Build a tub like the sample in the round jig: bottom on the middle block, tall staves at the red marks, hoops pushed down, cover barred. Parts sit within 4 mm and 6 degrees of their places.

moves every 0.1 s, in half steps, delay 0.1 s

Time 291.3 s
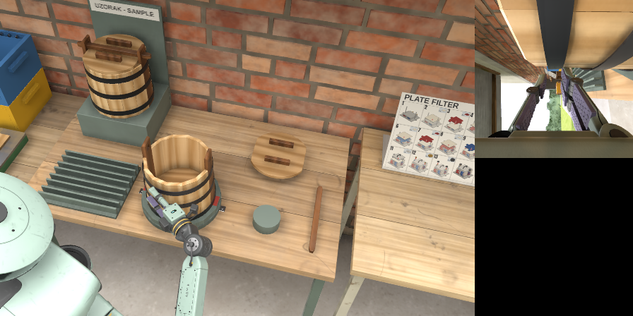C549 R443813474437502578501600498026e466847344

R500494500
R500494500
R500494500
R500496500
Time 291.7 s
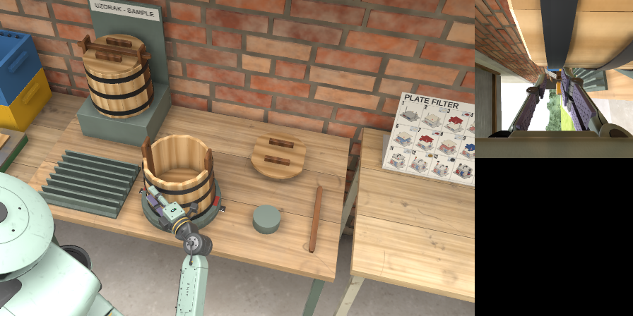C549 R443812474437502578501600498026e467846344

hold
hold
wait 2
R500500500500502500500
hold
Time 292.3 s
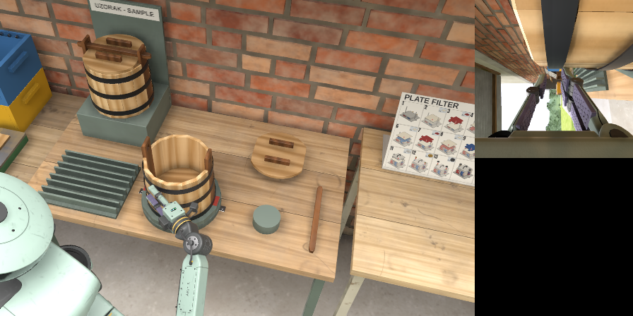C549 R443811474437502578501600498026e467845344

R500502500
R500504500
R500504500
R500504500
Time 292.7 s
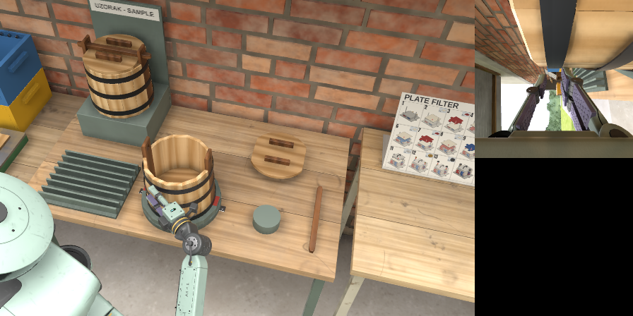C549 R443812474438502578501600498026e467846344

R500504500
hold
R500502500
hold
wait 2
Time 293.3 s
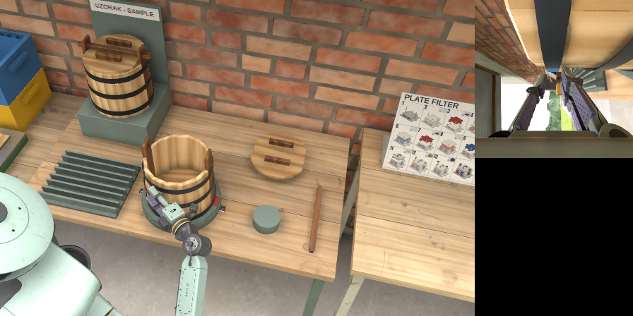C549 R443812474438502578501600498026e466846344

R494500490
R490500477
R500500466
R518500463
R546502458
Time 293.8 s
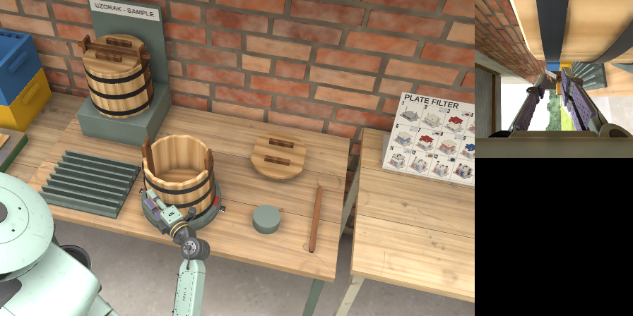C549 R442812470438502578501600498026e463847340

R565502453e481508484
R575502449
R573502453
R558502463
